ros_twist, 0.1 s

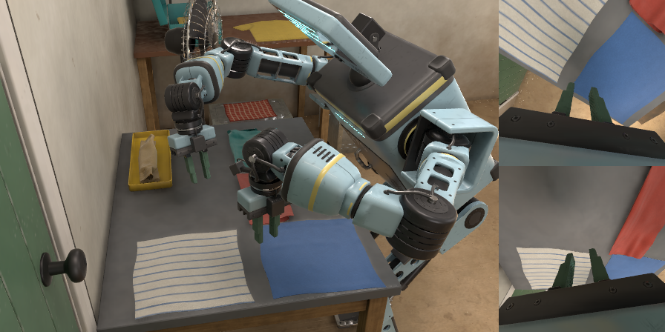R 597 -26 881, -7 25 -97, -98 -21 1, 27. L 523 251 883, 0 1 -100, -98 -21 0, 27. Base. Camera 813 997 1554, -28 -80 -53, -94 34 -2

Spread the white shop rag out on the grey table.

right_twist: {linear: {x: 0.064, y: 0.087, z: -0.056}, angular: {x: 0.08, y: 0.00, z: -0.39}}
right_gripper: {position: 0.030}
left_twist: {linear: {x: 0.170, y: 0.023, z: -0.055}, angular: {x: 0.00, y: 0.00, z: -0.35}}
left_gripper: {position: 0.030}
cmd_vel: {linear: {x: -0.001, y: -0.001}, angular: {z: 0.02}}
